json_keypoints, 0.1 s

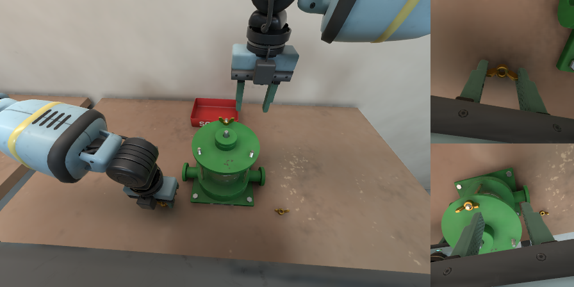R 502 -63 256, 0 0 -100, -1 -100 0, 52. L 343 165 27, 0 0 -100, -6 -100 0, 39. Base. Camera 192 5 483, 64 4 -77, 6 -100 0
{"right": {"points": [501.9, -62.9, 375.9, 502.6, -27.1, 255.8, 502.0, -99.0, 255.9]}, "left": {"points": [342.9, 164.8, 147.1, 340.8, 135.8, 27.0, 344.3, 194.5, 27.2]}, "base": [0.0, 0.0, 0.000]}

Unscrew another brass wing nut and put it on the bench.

{"right": {"points": [514.9, -21.9, 372.9, 515.9, 13.8, 252.8, 515.6, -58.1, 253.0]}, "left": {"points": [343.2, 164.8, 137.1, 341.3, 143.2, 17.0, 343.9, 187.1, 17.2]}, "base": [-0.1, -0.1, 0.000]}
